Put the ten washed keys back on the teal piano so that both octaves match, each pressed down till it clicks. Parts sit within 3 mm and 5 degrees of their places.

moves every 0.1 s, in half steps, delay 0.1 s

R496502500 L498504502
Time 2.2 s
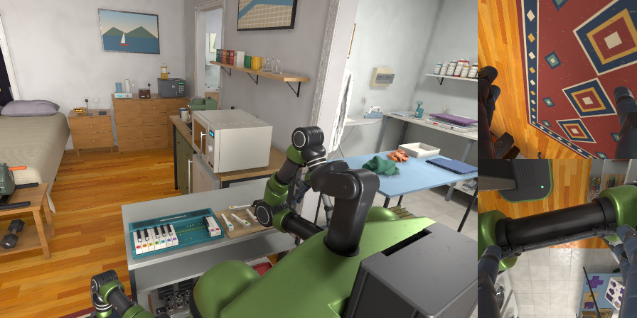C522 R567620437500600500450500587126t500425646i512574647m488574647e540646473 L376768446463588531541545421126t500575645i512426647m488426647e452702386

R496500500 L498504502
R496496500e514492510 L498498502e506500498
R496488502e514484510 L498492500e506492498
R496480502e514476510 L496482500e506482498
R496472502e516468510 L498474500e506474498
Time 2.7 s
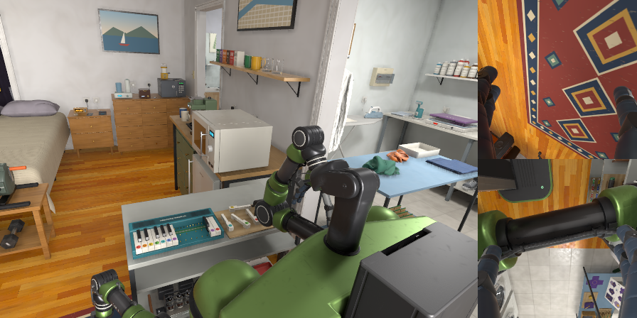C522 R567618437500600500450500586126t500425646i512574647m488574647e540644473 L376767446463588531541545421126t500575645i512426647m488426647e452700386

R496464500e514460510 L498466502e506466498
R496456500e514452510 L498458502e506458498
R498448500e514444512 L498452502e506454498
R496442500e514438512 L496446502e506452498
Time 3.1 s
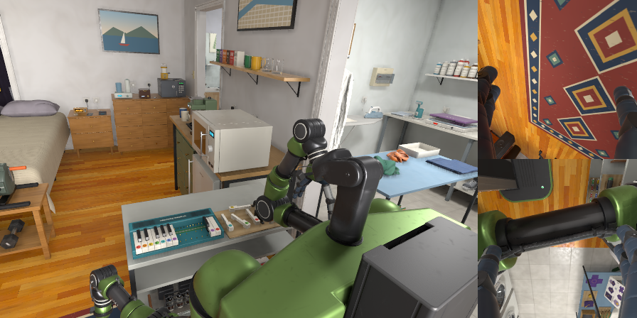C522 R567611437500600500450500587126t500425646i512574647m488574647e540636473 L376760446463588531541545421126t500575645i512426647m488426647e452693386

R496438502e514434512 L496442500e506454498
R496442502e514438512 L496444500e506454498
R496444502e514440512 L498446500e506454498
R496448500e516444512 L498450502e506452498
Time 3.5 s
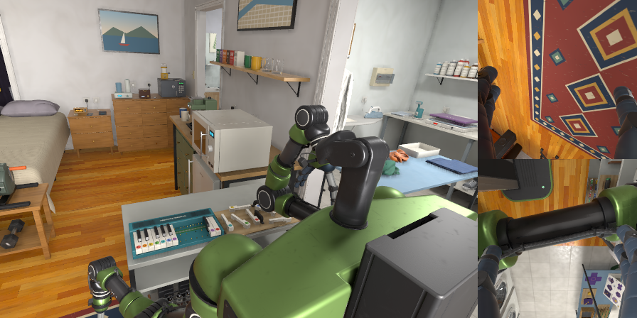C522 R567601437500600500450500587126t500425646i512574647m488574647e540626474 L376749446463588531541545421126t500575645i512426647m488426647e452684385

R496450500e516444510 L498452502e506452498
R496450500e516446510 L498452502e506452498
R496448502e516444512 L496452502e506452498
R496448502e516444512 L496450502e506454498
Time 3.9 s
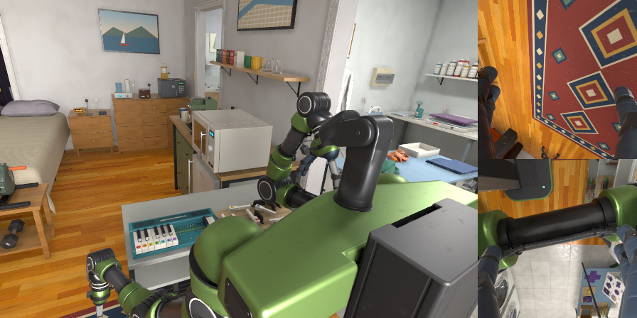C522 R567591437500600500450500587126t500425646i512574647m488574647e540616474 L376740446463588531541545421126t500575645i512426647m488426647e452674386

R496450502e516446512 L496452502e506454498
R496452500e516448512 L498454500e508454498
R496450500e516446510 L498454500e508452498
R496446500e516442512 L498450500e508452498
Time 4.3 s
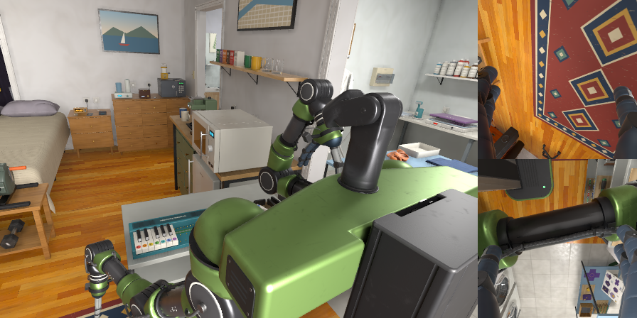C522 R567582437500600500450500587126t500425646i512574647m488574647e540607474 L376731446463588531541545421126t500575645i512426647m488426647e452665386

R496448502e516444512 L496450502e506452498
R496446502e516442512 L496448502e506454498
R496448502e516444512 L496452502e506454498
R496450500e516444512 L498452502e508454498
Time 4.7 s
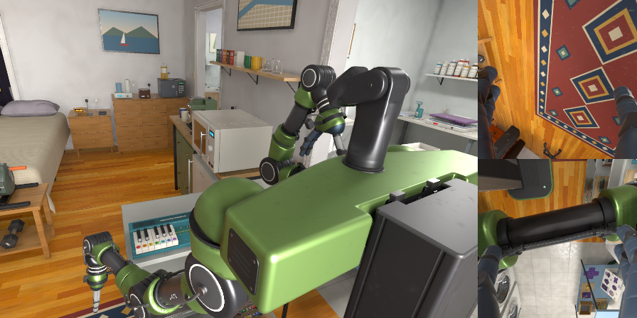C522 R567573437500600500450500587126t500425646i512574647m488574647e540598474 L376721446463588531541545421126t500575645i512426647m488426647e451656386

R496448500e516444512 L498452502e508454498
R494450500e516444512 L498452502e508454498
R494450502e516446512 L496454502e508454498
R494452502e516448512 L496456502e506454498
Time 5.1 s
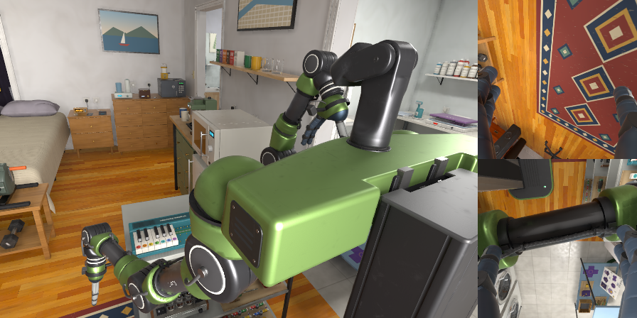C522 R567563437500600500450500587126t500425646i512574647m488574647e540589473 L376712446463588531541545421126t500575645i512426647m488426647e452647386

R496450502e516446512 L496452502e508454498
R496450500e516446512 L496452500e508454498
R496448500e516444512 L496452500e508454498
R496448500e516444512 L498452500e508454498
